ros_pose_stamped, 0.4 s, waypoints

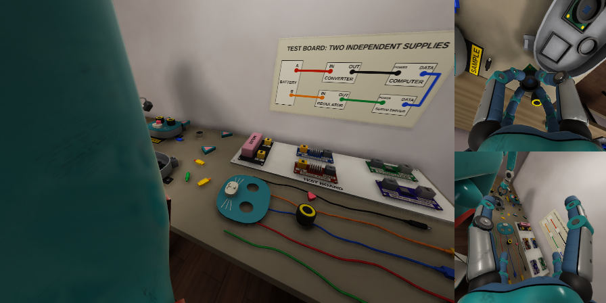R 288 -111 453, 2 98 -18, 99 -4 -11, 126, tips 0 -73 123, 72 0 123, 0 72 123, -72 0 123. L 82 627 88, 2 8 -100, 30 -95 -7, 28, tips 0 20 123, 20 0 123, 0 -22 123, -21 0 123. Base. Head 59 31. Camera 122 77 310, 44 73 -52, 86 -52 0
right_pose: {position: {x: 0.2883, y: -0.1113, z: 0.4534}, orientation: {x: -0.577, y: -0.509, z: -0.430, w: 0.473}}
right_gripper: {position: 0.1261}
right_thumb: {thumb_x: 0.0000, thumb_y: -0.0726, thumb_z: 0.1232}
right_index: {index_x: 0.0724, index_y: 0.0000, index_z: 0.1233}
right_middle: {middle_x: 0.0000, middle_y: 0.0724, middle_z: 0.1233}
right_ring: {ring_x: -0.0724, ring_y: 0.0000, ring_z: 0.1233}
left_pose: {position: {x: 0.0823, y: 0.6271, z: 0.0882}, orientation: {x: -0.987, y: -0.152, z: -0.014, w: 0.040}}
left_gripper: {position: 0.0280}
left_thumb: {thumb_x: 0.0000, thumb_y: 0.0197, thumb_z: 0.1234}
left_index: {index_x: 0.0203, index_y: 0.0000, index_z: 0.1225}
left_middle: {middle_x: 0.0000, middle_y: -0.0217, middle_z: 0.1233}
left_ring: {ring_x: -0.0212, ring_y: 0.0000, ring_z: 0.1228}
base: {forward: 0.0000, left: 0.0000, turn_left: 0.000}
head: {pan: 1.026, tilt: 0.546}

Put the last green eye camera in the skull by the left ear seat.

right_pose: {position: {x: 0.2882, y: -0.1114, z: 0.4534}, orientation: {x: -0.577, y: -0.509, z: -0.430, w: 0.473}}
left_pose: {position: {x: 0.0948, y: 0.5700, z: 0.0795}, orientation: {x: -0.959, y: -0.283, z: -0.001, w: -0.002}}
left_gripper: {position: 0.0132}
left_thumb: {thumb_x: 0.0000, thumb_y: 0.0009, thumb_z: 0.1137}
left_index: {index_x: -0.0027, index_y: 0.0000, index_z: 0.1096}
left_middle: {middle_x: 0.0000, middle_y: 0.0050, middle_z: 0.1087}
left_ring: {ring_x: 0.0028, ring_y: 0.0000, ring_z: 0.1098}
